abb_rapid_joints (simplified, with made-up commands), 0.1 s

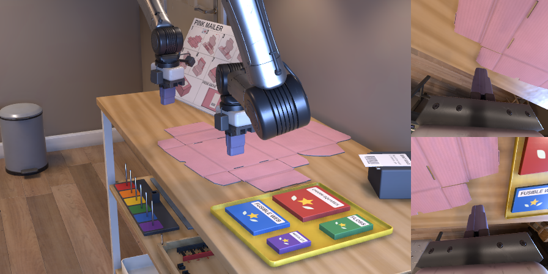R joints 12 24 -81 112 15 -93 73, 174 -43 102, 1 -5 -100, 16 -99 5, 0. L joints 29 71 -106 126 17 -57 -75, 129 342 127, -1 5 -100, 33 -94 -5, 0. Torso joints 672. Base. Camera -397 -1339 645, 34 88 -34, 93 -36 -1
T_ROB_R: MoveAbsJ [12.0,23.6,-81.2,111.9,14.7,-92.9,72.7], v10, fine, tool0;
T_ROB_R: g_MoveTo 0.0;
T_ROB_L: MoveAbsJ [28.8,71.1,-106.4,126.1,16.9,-56.8,-75.2], v10, fine, tool0;
T_ROB_L: g_MoveTo 0.0;
Set_torso [671.7];
Set_base [0.0,0.0,0.0];

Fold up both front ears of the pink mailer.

T_ROB_R: MoveAbsJ [10.5,22.7,-80.9,106.6,13.1,-88.5,71.0], v300, fine, tool0;
T_ROB_L: MoveAbsJ [26.1,69.4,-109.1,118.7,11.5,-50.5,-81.0], v300, fine, tool0;
T_ROB_L: g_MoveTo 0.5;
Set_torso [670.8];
Set_base [-0.1,-0.2,0.0];
